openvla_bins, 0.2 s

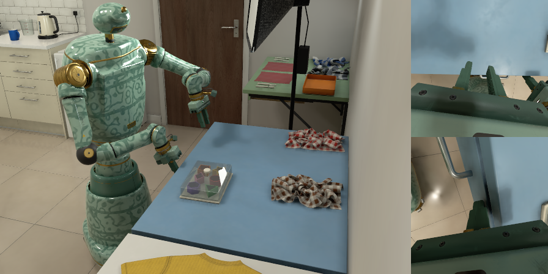R -125 160 1773, 42 84 35, 86 -26 -44, 0. L -3 -64 1852, 27 90 33, -49 43 -76, 30. Base. Camera 1638, -2 -90 -43

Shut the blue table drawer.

120 122 128 128 128 128 0 128 128 128 128 128 128 70 128 128 128
